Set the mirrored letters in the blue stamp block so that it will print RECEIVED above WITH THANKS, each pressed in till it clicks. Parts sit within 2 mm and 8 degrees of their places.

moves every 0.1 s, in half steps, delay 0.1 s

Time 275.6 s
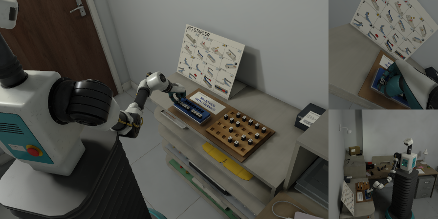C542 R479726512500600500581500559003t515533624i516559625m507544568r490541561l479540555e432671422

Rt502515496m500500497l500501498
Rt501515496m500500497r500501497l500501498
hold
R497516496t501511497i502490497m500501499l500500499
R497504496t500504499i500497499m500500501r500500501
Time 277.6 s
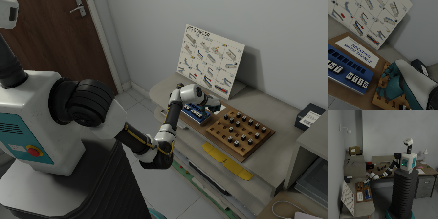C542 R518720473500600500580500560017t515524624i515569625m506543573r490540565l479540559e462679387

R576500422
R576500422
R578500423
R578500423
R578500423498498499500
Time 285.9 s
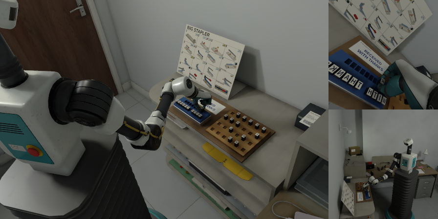C542 R509725490502600494578502563004t515533624i515561625m507544569r490541562l479540556e451676409

hold
hold
hold
R496498498t501507498i501494498
R496502498t501512497i502489497m500500499r500500499l500500499
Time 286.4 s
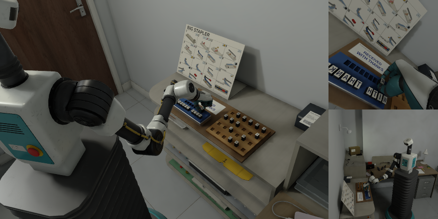C542 R509725490500600500578500562004t515533624i515561625m507544569r490541562l479540556e452678404

R496514498t501514496i502486496m500500497r500500497l500500498
R497522496
R496520495m500500497r500501497l501501498
Ri502489496m500500497r500501497l501501498
R497518496497500501500i502488496l500501498
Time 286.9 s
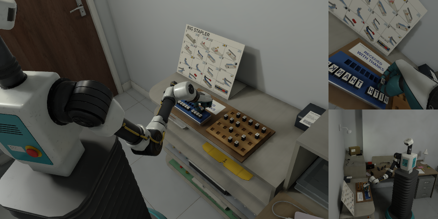C542 R508726490501600501578499562003t515534624i516560625m507544566r490541559l479541553e452678404

hold
R497514496t501511497i501491498m500501499r500501499
R497502496t500504499i500497499m500501500r500501500
R498488499t500499500i500501500m500500501r500500501l501500501
R498470499t500497500i500503500
R504456497t500495500i500504500
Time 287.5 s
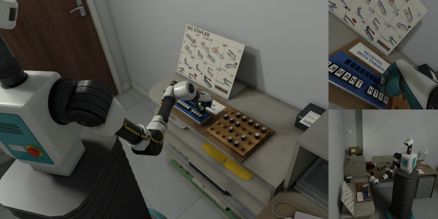C542 R509726490500600499578500562005t515533624i515562625m507544564r490542557l479541552e452678404

R528460485t500491500i500508500m500498503r500500502l500499502
R559476474t500493500i500506500m500498504
R580492467m499500507r500498506l501497503
R585504465m499501506l501498503
R585508465m499501505r500499505l501498503
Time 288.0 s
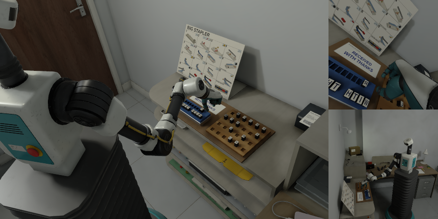C542 R521720485500600500578500562017t515525624i516569625m507543570r490541562l479539555e460676401

R576508470i499500500l500500502
R552516477r500500502
R527524487l500501501
R510518494
Rl500500501
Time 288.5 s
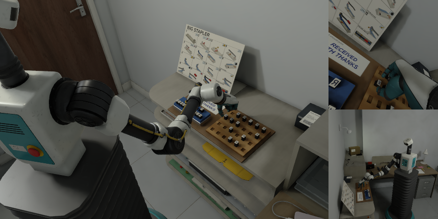C542 R536725479500600499578500562017t515524624i515570625m506543574r490540566l479539558e470672398

R498498499l500500501
hold
hold
R496512500t500505500i500496500
R496524500
R496522498i500495500
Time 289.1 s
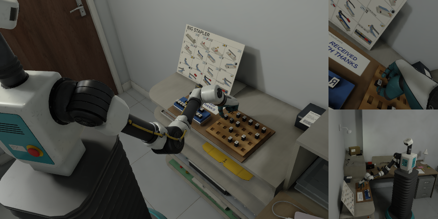C542 R536728479500600500578500562015t515526624i515568625m506543574r490540566l479539559e470672398

R500510500t500504500i500495500
Rt500504500i500495500
Rt500504500i501495500
R496496498t500504500i501495500
Rt500504500i501495500
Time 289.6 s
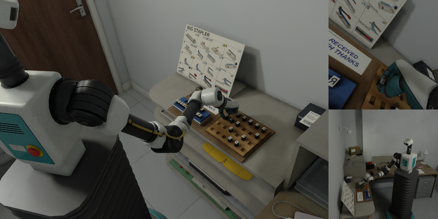C542 R536730479500600500578500562006t515532624i516562626m506543574r490540566l479539559e469672400

Rt500503499i500497499
Rt501507497i501493497m500500498r500500498l500501498
R498496499m500500497r500500497l501500497
R498482499t501507498i501494498l501500497
R495470502t500505499i500495499m500500497r500500497l501501498
